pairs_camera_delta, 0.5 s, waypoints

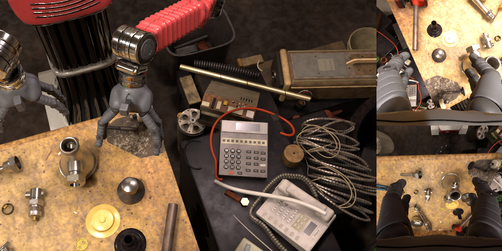R -362 -28 1086, -2 45 89, 95 -28 16, 126, tips 18 -74 147, 18 74 147, -18 74 147, -18 -74 147. L -137 38 1090, -10 88 47, -99 -14 5, 118, tips 19 67 147, 18 -67 147, -18 -66 147, -18 67 147. Camera 2073, 2 -45 -89

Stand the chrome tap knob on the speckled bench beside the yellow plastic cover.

R: position x=+0 y=+0 z=+0 rotation rx=-0.1 ry=+0.0 rz=+0.0 ring ring_x=+0 ring_y=+0 ring_z=+0 | L: position x=+0 y=+1 z=+0 rotation rx=+0.1 ry=+0.0 rz=+0.0 grip=+8 thumb thumb_x=+0 thumb_y=+6 thumb_z=+0 index index_x=+0 index_y=-6 index_z=+0 middle middle_x=+0 middle_y=-7 middle_z=+0 ring ring_x=+0 ring_y=+7 ring_z=+0
